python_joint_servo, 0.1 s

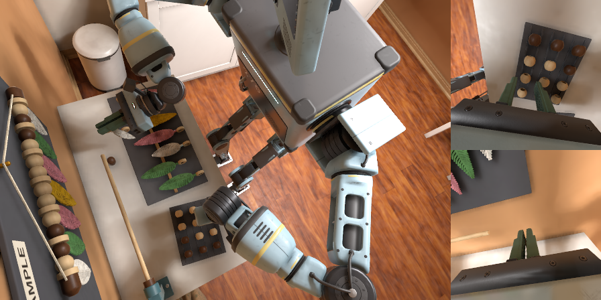R joints 124 27 -115 126 -160 93 -65, 546 -110 205, 93 -8 -36, -9 -100 -1, 5. L joints 114 53 -108 126 -100 77 -31, 384 226 53, -1 1 -100, 96 -27 -1, 36. Torso joints 436. Base. Camera 549 265 919, -34 -22 -92, -84 51 19
right.servo_j([2.165, 0.476, -2.007, 2.202, -2.798, 1.624, -1.128])
right.gripper.move(0.005)
left.servo_j([1.981, 0.928, -1.879, 2.200, -1.744, 1.336, -0.548])
left.gripper.move(0.036)
torso.move(0.436)
base.move(0.000, 0.000, 0.000)

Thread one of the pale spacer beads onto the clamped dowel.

right.servo_j([2.299, 0.329, -2.242, 2.156, -2.856, 1.631, -0.892])
right.gripper.move(0.000)
left.servo_j([1.973, 0.927, -1.884, 2.195, -1.749, 1.330, -0.550])
torso.move(0.438)
